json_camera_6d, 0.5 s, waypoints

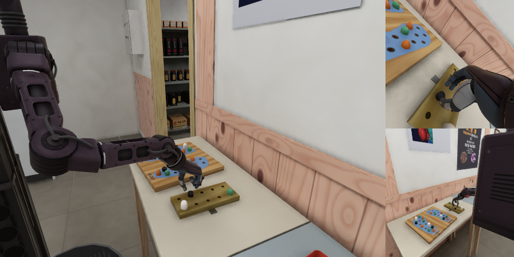R -8 197 741, 2 94 34, 88 -17 44, 27, tips 13 20 104, 20 59 105, 5 59 105, -9 34 55, -18 32 50. Camera 491, -2 -94 -33
{"arm": {"position": [-0.008, 0.197, 0.741], "rotation": [-0.469, -0.290, 0.834, 0.883, -0.170, 0.437], "gripper": 0.027, "thumb": [0.013, 0.020, 0.104], "index": [0.020, 0.059, 0.105], "middle": [0.005, 0.059, 0.105], "ring": [-0.009, 0.034, 0.055], "little": [-0.018, 0.032, 0.050]}}

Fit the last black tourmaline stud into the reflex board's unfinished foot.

{"arm": {"position": [-0.007, 0.220, 0.749], "rotation": [-0.469, -0.289, 0.834, 0.883, -0.172, 0.437], "gripper": 0.018, "thumb": [0.013, 0.024, 0.104], "index": [0.020, 0.055, 0.105], "middle": [0.005, 0.054, 0.105], "ring": [-0.009, 0.034, 0.055], "little": [-0.018, 0.032, 0.050]}}
